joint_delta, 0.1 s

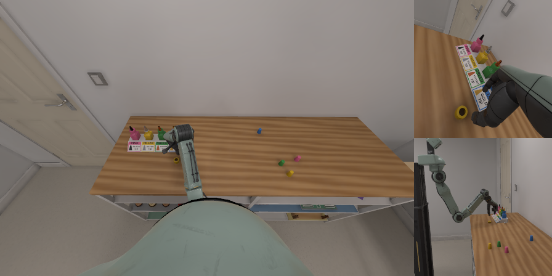R joints -19 16 117 15 -99 -19, 557 236 97, 1 0 -100, 71 70 0, 39, tips 20 16 148, 19 96 150, 8 52 89, -13 49 80. Torso joints 663. Base. Head 5 50. Camera 107 6 758, 64 5 -77, 8 -100 0

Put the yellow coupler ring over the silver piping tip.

R506461496522530466501t500500500i500500500m500500500r500500500 B500500500 E501500
